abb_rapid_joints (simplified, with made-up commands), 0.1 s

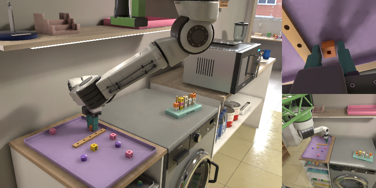R joints -50 57 92 75 -58 -80 -114, 823 27 26, -1 0 -100, 100 -8 -1, 33. Torso joints 579. Base. Camera -82 704 624, 62 -70 -35, -74 -67 3
MoveAbsJ [-49.7,56.8,92.1,75.2,-58.3,-80.4,-114.4], v10, fine, tool0;
g_MoveTo 33.4;
Set_torso [579.4];
Set_base [0.0,0.0,0.0];

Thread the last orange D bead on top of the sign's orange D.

MoveAbsJ [-49.7,56.5,92.2,75.0,-58.0,-80.1,-114.3], v40, fine, tool0;
Set_base [0.0,0.1,0.0];
